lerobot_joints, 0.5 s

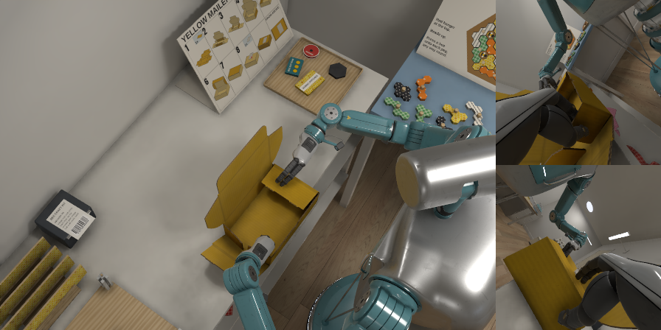R joints 31 27 -28 87 -72 63 85, 478 -64 870, 25 65 -72, -17 76 62, 65, tips 15 6 124, 21 85 125, 4 87 125. L joints 20 42 -21 116 76 -70 -66, 418 169 849, 29 -15 -95, 6 99 -13, 0, tips 16 -39 123, 22 -50 125, 3 -50 125. Torso joints 289. Base. Camera 155 631 2365, 26 -39 -88, -82 -57 1
{"right_j1.pos": 30.8, "right_j2.pos": 27.1, "right_j3.pos": -27.9, "right_j4.pos": 87.1, "right_j5.pos": -72.3, "right_j6.pos": 63.5, "right_j7.pos": 84.8, "right_grip.pos": 68, "right_thumb_x.pos": 15.2, "right_thumb_y.pos": 6.5, "right_thumb_z.pos": 124.1, "right_index_x.pos": 20.6, "right_index_y.pos": 85.4, "right_index_z.pos": 125.4, "right_middle_x.pos": 4.0, "right_middle_y.pos": 87.2, "right_middle_z.pos": 125.5, "left_j1.pos": 19.7, "left_j2.pos": 41.7, "left_j3.pos": -20.9, "left_j4.pos": 115.5, "left_j5.pos": 76.5, "left_j6.pos": -69.8, "left_j7.pos": -66.3, "left_grip.pos": 0, "left_thumb_x.pos": 16.0, "left_thumb_y.pos": -39.1, "left_thumb_z.pos": 123.2, "left_index_x.pos": 21.6, "left_index_y.pos": -50.4, "left_index_z.pos": 125.3, "left_middle_x.pos": 3.1, "left_middle_y.pos": -50.0, "left_middle_z.pos": 124.7, "t1.pos": 289.3, "forward.pos": 0.0, "left.pos": 0.0, "turn_left.pos": 0.0}

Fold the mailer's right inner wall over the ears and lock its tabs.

{"right_j1.pos": 30.3, "right_j2.pos": 28.9, "right_j3.pos": -30.4, "right_j4.pos": 92.1, "right_j5.pos": -79.0, "right_j6.pos": 58.6, "right_j7.pos": 88.8, "right_grip.pos": 56, "right_thumb_x.pos": 15.2, "right_thumb_y.pos": 14.5, "right_thumb_z.pos": 124.1, "right_index_x.pos": 20.7, "right_index_y.pos": 81.4, "right_index_z.pos": 125.3, "right_middle_x.pos": 4.0, "right_middle_y.pos": 85.2, "right_middle_z.pos": 125.5, "left_j1.pos": 19.6, "left_j2.pos": 41.6, "left_j3.pos": -20.9, "left_j4.pos": 115.2, "left_j5.pos": 76.1, "left_j6.pos": -69.4, "left_j7.pos": -67.0, "left_grip.pos": 0, "left_thumb_x.pos": 19.9, "left_thumb_y.pos": -75.2, "left_thumb_z.pos": 103.2, "left_index_x.pos": 18.2, "left_index_y.pos": -24.1, "left_index_z.pos": 109.8, "left_middle_x.pos": 4.8, "left_middle_y.pos": -37.6, "left_middle_z.pos": 117.2, "t1.pos": 289.1, "forward.pos": 0.0, "left.pos": 0.0, "turn_left.pos": 0.0}
